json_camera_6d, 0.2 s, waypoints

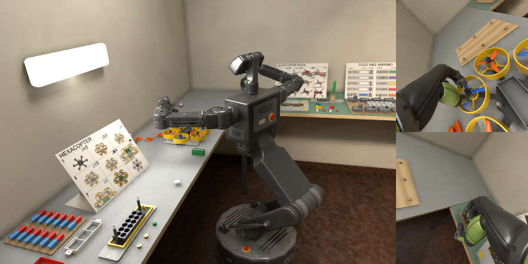R 344 -294 2089, 7 91 40, -37 -35 86, 11, tips 17 29 106, 18 65 108, 6 44 74, -10 40 66, -21 39 59. L -149 -60 1951, 10 89 45, -27 45 -85, 20, tips 17 -27 125, 23 -62 125, 7 -62 125, -10 -40 66, -22 -39 59. Base. Camera 1590, -8 -92 -39
{"right": {"position": [0.344, -0.294, 2.089], "rotation": [-0.926, 0.207, -0.316, -0.372, -0.349, 0.860], "gripper": 0.011, "thumb": [0.017, 0.029, 0.106], "index": [0.018, 0.065, 0.108], "middle": [0.006, 0.044, 0.074], "ring": [-0.010, 0.040, 0.066], "little": [-0.021, 0.039, 0.059]}, "left": {"position": [-0.149, -0.060, 1.951], "rotation": [0.958, 0.039, -0.286, -0.272, 0.455, -0.848], "gripper": 0.020, "thumb": [0.017, -0.027, 0.125], "index": [0.023, -0.062, 0.125], "middle": [0.007, -0.062, 0.125], "ring": [-0.010, -0.040, 0.066], "little": [-0.022, -0.039, 0.059]}, "base": [0.000, 0.000, 0.000]}

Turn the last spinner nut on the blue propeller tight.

{"right": {"position": [0.343, -0.294, 2.090], "rotation": [-0.926, 0.206, -0.316, -0.372, -0.348, 0.861], "gripper": 0.010, "thumb": [0.017, 0.029, 0.106], "index": [0.017, 0.065, 0.108], "middle": [0.006, 0.044, 0.073], "ring": [-0.010, 0.040, 0.066], "little": [-0.021, 0.039, 0.059]}, "left": {"position": [-0.162, -0.058, 1.949], "rotation": [0.957, 0.041, -0.286, -0.272, 0.457, -0.847], "gripper": 0.013, "thumb": [0.014, -0.033, 0.123], "index": [0.023, -0.061, 0.126], "middle": [0.007, -0.062, 0.125], "ring": [-0.010, -0.040, 0.066], "little": [-0.021, -0.039, 0.060]}, "base": [0.000, 0.000, 0.000]}
